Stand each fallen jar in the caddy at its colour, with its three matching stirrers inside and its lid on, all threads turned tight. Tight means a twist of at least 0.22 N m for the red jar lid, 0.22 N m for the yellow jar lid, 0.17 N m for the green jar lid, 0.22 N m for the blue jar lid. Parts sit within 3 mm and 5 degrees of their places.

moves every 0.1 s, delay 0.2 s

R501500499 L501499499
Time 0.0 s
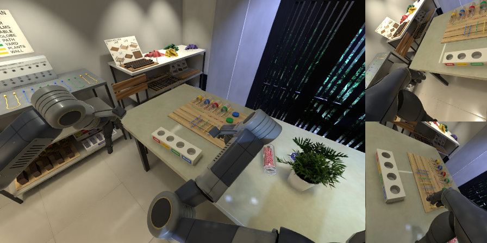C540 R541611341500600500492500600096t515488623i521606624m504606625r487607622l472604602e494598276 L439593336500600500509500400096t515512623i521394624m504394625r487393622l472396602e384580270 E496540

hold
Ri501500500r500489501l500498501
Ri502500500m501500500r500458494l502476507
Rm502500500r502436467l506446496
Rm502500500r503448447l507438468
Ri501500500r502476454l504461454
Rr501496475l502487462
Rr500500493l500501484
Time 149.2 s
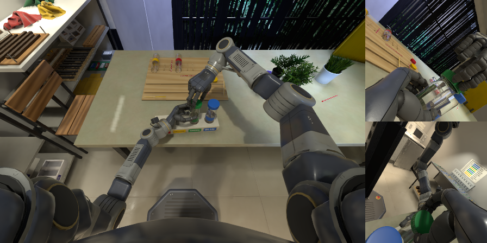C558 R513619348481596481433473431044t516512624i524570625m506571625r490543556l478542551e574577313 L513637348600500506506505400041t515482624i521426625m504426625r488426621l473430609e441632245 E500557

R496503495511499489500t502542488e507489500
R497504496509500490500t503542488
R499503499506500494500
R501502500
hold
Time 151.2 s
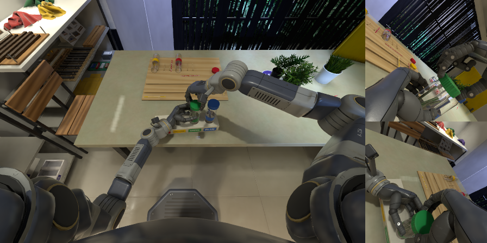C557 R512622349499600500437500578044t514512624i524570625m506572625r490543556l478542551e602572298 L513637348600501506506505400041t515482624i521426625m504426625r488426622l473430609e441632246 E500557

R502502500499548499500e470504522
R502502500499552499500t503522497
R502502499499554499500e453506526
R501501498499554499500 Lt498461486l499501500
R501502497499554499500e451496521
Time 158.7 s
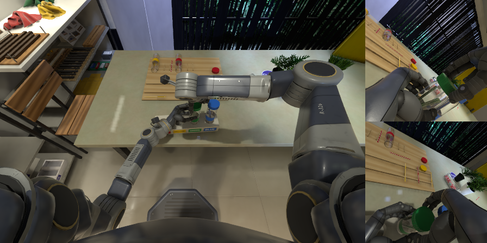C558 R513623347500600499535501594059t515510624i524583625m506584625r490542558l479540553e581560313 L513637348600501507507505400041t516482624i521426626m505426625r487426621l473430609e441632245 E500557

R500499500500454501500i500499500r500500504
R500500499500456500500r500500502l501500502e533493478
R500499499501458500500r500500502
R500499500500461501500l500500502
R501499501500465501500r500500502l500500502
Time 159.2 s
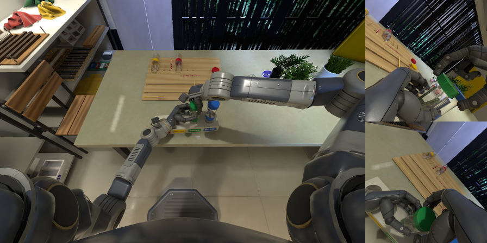C558 R513623347501600499452501588060t515509624i524584625m506584625r490541564l479539558e600558302 L513637348600501507507505400041t516482624i521426626m505426625r487426621l473430609e441632245 E500557

R501499501500467501500
R500499500500467501500
R499499500500467501500
R499500500500465500500e491540503
R499500500500460500500
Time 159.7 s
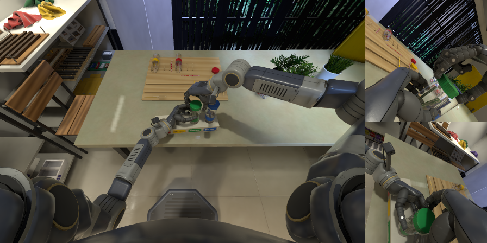C558 R513623347500600499409500541060t515509624i524584625m506584625r490541566l479539559e603563299 L513637348600501507507505400041t516482624i521426626m505426625r487426621l473430609e441632245 E500557

R500501499500458500500
R500499499501472501500
R499499499501489500500
hold
R500500499500500500500
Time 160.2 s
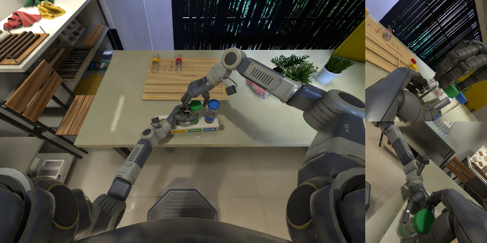C558 R513623347499600500401499487060t515509624i524584625m506584625r490541566l479539559e596574303 L513638348600501507507504400041t516482624i521426626m505426625r487426621l473430609e441632245 E500557

hold
Rt500504500i500497500m500496500
R500500499500501500500t500505500i500495500m500495500
R500500499500502499500t500505500i500495500m500495500
R500499499500503499500t500504500i500495500m500495500
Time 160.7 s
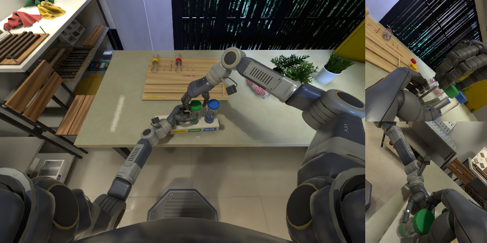C558 R513623347499600499401499488055t515512624i524581625m506581626r490541566l479539559e596574303 L513638348600501507507505400041t516482624i521426626m505426625r487426621l473430609e441632245 E500557

R499499499500504500500t500504500i500495500m500495500
R500499499500507500500t500504500i500495500m500495500
R500499499500510500500t500499500i500495500m500499500
R500500500501522500500i500498500e513494491
R500500500501536500500t502513498i499494499m500493498r500500499l500500499
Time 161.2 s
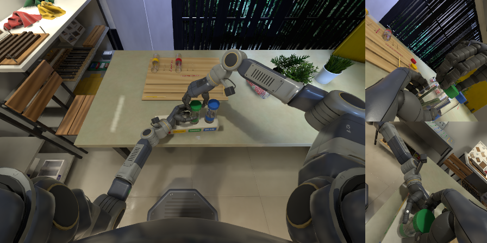C558 R513623347500600499400500499047t514514624i524575626m507577626r490541566l479539559e598574301 L513638348600501507507505400041t516482624i521426626m505426625r487426621l473430609e441632245 E500557

R501500499500540500500t503529494i498488497m499486495r500500497l501500498e515479491 Li499520495m500511497
R500500499500538500500t504540488i498481495m499480493l501500497e510480495
R500499499500537500500t503537489m499480493r500500497e503489499
R500499499500536500500t503538488i498480495m499479493r500500497l501500497
R500500499500536500500
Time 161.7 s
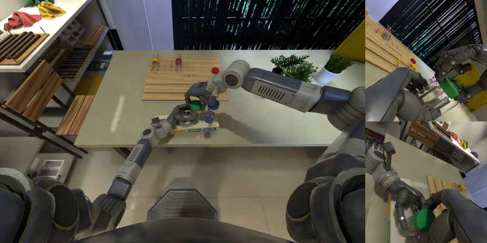C558 R513623347500600500422500563043t515517624i524573625m506577625r490541563l479539557e604565298 L514637348600501506506505400041t516482624i521426626m504426626r487426621l473430609e441632245 E500557

R500500499500539499500r500500497l500500498
R500500499499544499500m500478493r500500497l500500498
R500500499499546499500e467505524
R500500499500547499500r500501497l500501498
R500500499500542499500
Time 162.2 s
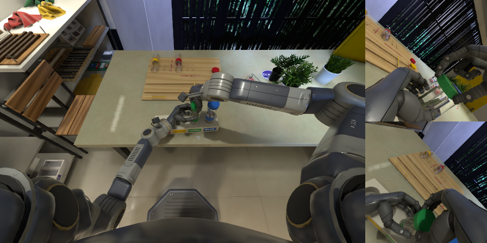C558 R513623348499600500487500599043t513517624i524573625m507577625r491540559l479539553e594567305 L514637348600501506506505400041t515482624i521426626m504426626r487426621l473429609e441632245 E500557

R501500498499534499500e467505516
R501500498499529499500t510537488r499501499l500501499
R501500497499527499500t514537488m498476492r499501499
R501500497498523499500t518538488i497483495l500501499
R502500497498516499500
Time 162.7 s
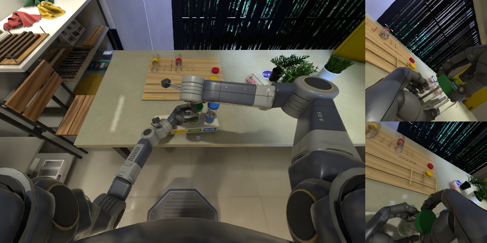C558 R513623348499600501547499588042t506517624i525571625m508578626r490542557l479541552e578571313 L515637347600501504504505400040t513481624i521427626m504426626r487425621l473428609e441632246 E500557

R503500497498512499500e489497504
R503500497498511499500t516538488r500501499l500501500
R502501497498511499500e491493504
R502501497498511499500
R503501497498511499500e492495503 Lt503462487l499504500
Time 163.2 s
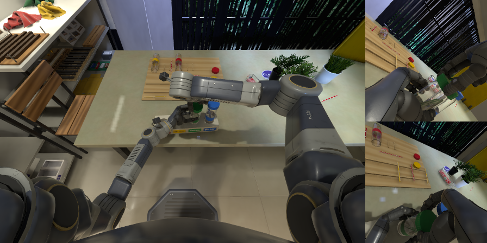C558 R513623348499600501565500576040t511518624i525569625m509577626r490543556l478542551e572570315 L515637347600501504504506400039t512481624i521427626m505427626r487425621l473427609e440632246 E500557

R500499499500499500500t514537487i496486496m496476491e500500500 L500499499500500500500
hold
Rt515538487 Lt505462487i500518495
hold
hold
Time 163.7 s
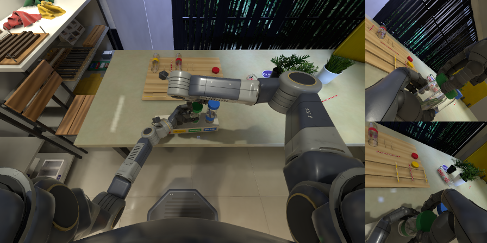C558 R512623348499600501565499576040t512518624i524569625m507577625r490543556l478542551e572569315 L515637347600502502501506400039t512481624i521427626m504426626r487425621l473426609e440632246 E500557

R501500498499507500500t508537486i498484495m499473491e495495502
R500500497499511500500t495526491i499485496m500474491e490489504 Lt507462487i499516496r500505499l499504500
R499500494499512500500t491511497i499489497m500480494e487486505
R498500493499511500500t492507498i499488496m499481493e489488504
Rt492509496i499487496m498479492e493495502 Lt508460487i498514497m499508498l498504500
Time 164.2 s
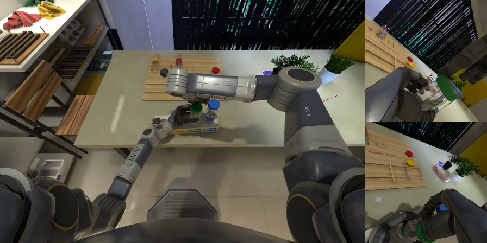C558 R513623349499600502575499566000t527551615i522557623m508566624r490543556l478542551e569565316 L515637346600501502502507400039t512482624i522429625m505428625r488425621l473426609e441632245 E500557

R498501492498502500500t493511495i499486495m497478491 L499500501
Ri499486495m497478491
Rt493513494i498485494m497478491 Lt509460486i499514496l499504500
Rm498477490
Rt494514493i498484494m497477490
R498502492i498483494m498477490
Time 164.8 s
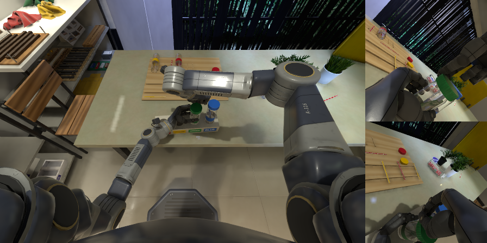C558 R513622349500600502579499562000t526551617i522557624m508564626r490543556l478542551e568563316 L515637346600501502502507400039t512483624i521429625m504428625r487426621l472427609e441632245 E500557

Ri498482493 Lt510459486i499513497r500504500
Rt494515492m497477489
Ri499481492
Rt494516491
Rm494479490
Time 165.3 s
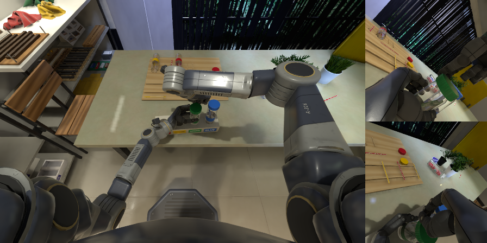C558 R513622349500600503579499562000t526551618i521556625m511561626r490543556l478542551e568563316 L515637346600501502502507400039t513483624i522430625m504429625r487426621l473428609e441632245 E500557

Rm494479490
Rt494517491i499481492
Rm498477489 Lt510459486m500506498r500504499l498504500
Rt495517490
Rt495518490m498476488
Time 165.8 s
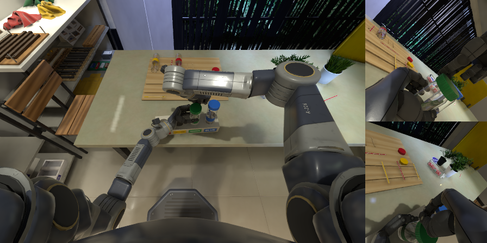C558 R513622350500600503579499562000t525552618i522557626m507561626r490543556l478542551e568563316 L515637346600501502502507400039t513483624i522430625m504429625r487427621l473428609e441632245 E500557

Lt510459486i499512497
Ll499503500
Rt497516491m498479490 Lt508468492i499509498m500504499r500503500l500502500
R496502491t494504498i496489496m498488494r500499502l500499501e497497501 Lt503489499i500503500m500502500r500501500l500501500
R496501491t490478506i499509500m499508499r500499504l501499502e497494501 L499499503t500501500i500499500m500499500r500499500l500499500
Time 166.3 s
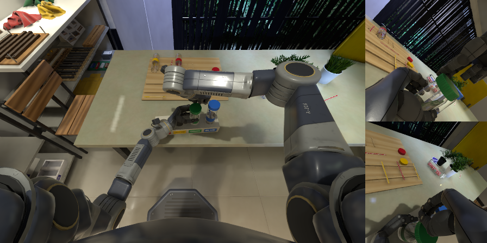C558 R514622350500600503579498562000t526552618i526558626m508560626r490543556l478542551e568563316 L515637346600501502502507400039t514484624i521430625m504429625r487427621l472428610e441632245 E500557

R497500492t490466507i500525500m500520499r500497507l501498507e497492501 L498499502t500501500i500498500m500497500r500497500l499497500
R497500493t489457506i500525500m500520499r500498508l501498505e497491501 L497498501t500501499i500495500m500495500r500496500l499496500
R497501493t488455504i499519499m500519499l500499503e497492501 Lt500499499i500495500m500495500r500495500l499495500
R499497494t486459499m500509500r500500502l500500502e497488500 L494498500t500503500i500487500m500489500r500488500l500486499
R501476498500498500500t495485498m500504500r500500501l500500502e500470499 L477494499t500509500i500484500m500486500r500486500l501484499
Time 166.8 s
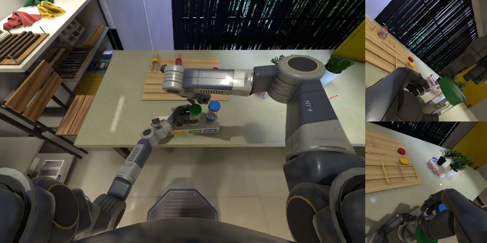C558 R513622348499600501579500562041t521523625i525580626m507579626r490540564l479539557e567559317 L514638346600501503503506400049t514490624i521428625m504426625r487424621l472425610e441632245 E500557

R504460497500493500500t501502500r500500501e507451494 L460489498502502501500t501507501m500488500r500490500
R515468491500479500500t503510501e529457486 L461479498508508507500
R526484485500464500500l501500501e555474476 L472470499513513514500t501500500r500499500
R532493484499458500500t501504501e567485467 L482466501516516517500t500499500
R533496483499457500500 L488467501516517517500
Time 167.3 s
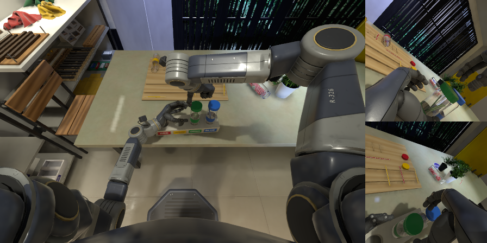C558 R516610346500600501568499573065t514505624i524584625m507585625r490540566l478539559e573542314 L501633346600505499498511401071t515497624i522411625m504411625r487411621l472408608e441632244 E500557

R530497483500458500500e569512451 L490468500516517517500
R528498484500460500500t500501500e566529445 L490468499516516516500
R527498485500463500500e554529442 L489471499515515515500
R526497486500465500500e539515443 L489474498513514514500
R524497487500466500500 L487478497512513513500
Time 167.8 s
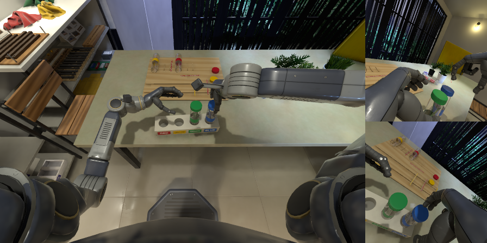C558 R534607337499600500488500599061t515509625i524584625m507585625r490540566l479539559e615547284 L491615346586544475459534415070t515496624i522411625m504411625r487410622l472409608e420623266 E500557

R523498488500468500500 L481483496512512512500
R523498489500469500500 L476488495512512512500
R523498488500468500500e510531473 L472491493512513512500
R524498487500466500500e504546482 L467494491513513513500
R525498486500463500500e501541489 L463496490514514514500
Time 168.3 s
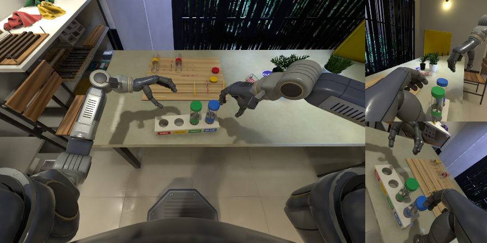C558 R547606331500600500433500574060t515509625i524585625m507585625r490540566l479539559e626556261 L481607344565570470431537437070t515496624i522411625m504411625r487410622l472409608e410612277 E500557

R525498485500463499500 L459496489515515516500e478477506
R524497486500464499500 L457496488516516517500e478475504
R521498488499469499500 L455496487516517517500e480478501
R516499490499476499500 L455496487516517517500e480479498
R509499494499486499500 L458497487515516516500e476475493
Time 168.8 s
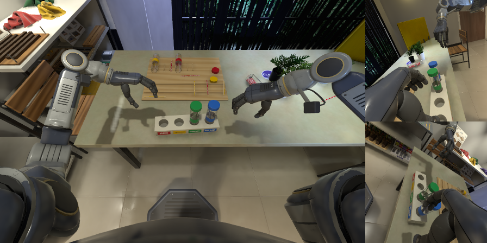C558 R561605324499600501402499517060t515509625i524585625m507585625r490540566l479539559e626568258 L457606339533592479408526470070t515496624i522411625m504411625r487410622l472409608e398600278 E500557

L463497488514514515500e473472488
L469497490511512512500e477474488
L476498492508509509500e483479489
L487499495505505505500e490487494
hold
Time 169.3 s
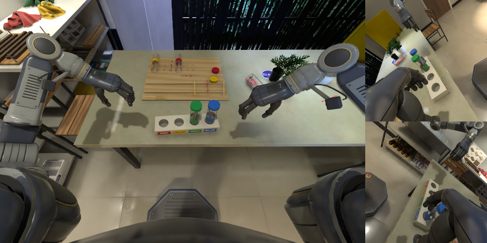C558 R564605323500600500400500500060t515509625i524585625m507585625r490540566l479539559e626568260 L436604333503600499400503499070t515496624i522411625m504411625r487410622l472409608e386587272 E500557

hold
hold
hold
hold
hold
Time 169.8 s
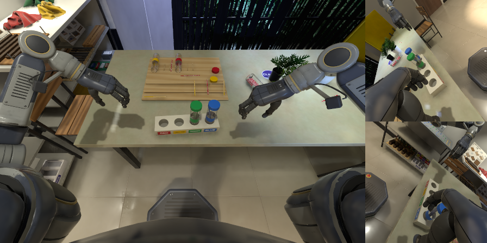C558 R564605323500600499400500500060t515509625i524585625m507585625r490540566l479539559e626568260 L434604333500600501400500502070t515496624i522411625m504411625r487410622l472409608e385586271 E500557

L501500499
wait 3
B502500500
B506500500
B513499501
B521499501
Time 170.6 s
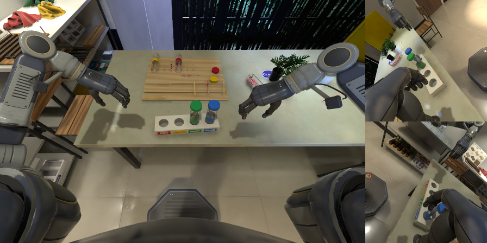C557 R564605323500600499400500500060t515509625i524585625m507585625r490540566l479539559e626568260 L434604333500600502400500502070t515496624i522411625m504411625r487410622l472409608e385586272 E500557

R500501501500500500500 B528498501
B534498501
B539498502
B544498502
R500499499 B549497502
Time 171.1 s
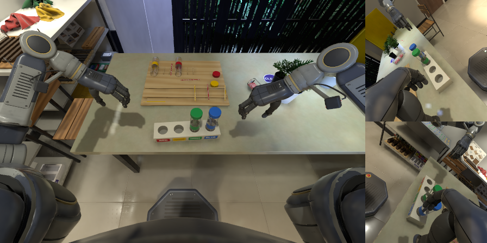C557 R564605323500600500400500500060t515509625i524585625m507585625r490540566l479539559e625568263 L434604333500600502400500502070t515496624i522411625m504411625r487410622l472409608e385586274 E500557

B553497502
B555497503
L500500499 B557497503
B558496502
B558496502
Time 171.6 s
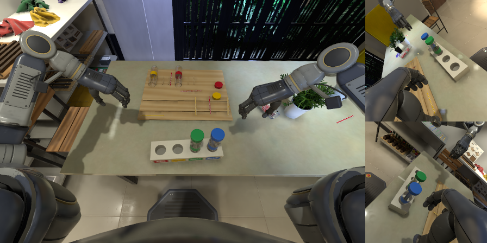C558 R564605323500600500400500500060t515509625i524585625m507585625r490540566l479539559e626568263 L434604333500600501400500502070t515496624i522411625m504411625r487410622l472409608e385586275 E500557

B558497503
B556497503
B554497502
B551497502
B546498502
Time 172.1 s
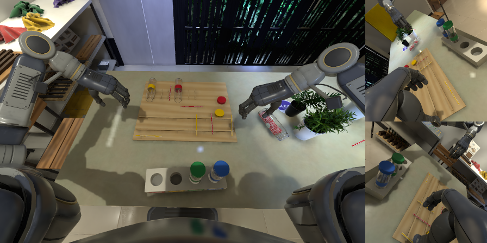C558 R564605322500600499400500500060t515509625i524585625m507585625r490540566l479539559e626568262 L434604332500600501400500502070t515496624i522411625m504411625r487410622l472409608e385586274 E500557

B541498502
B536498502
B530498501
B524499501
B517499501
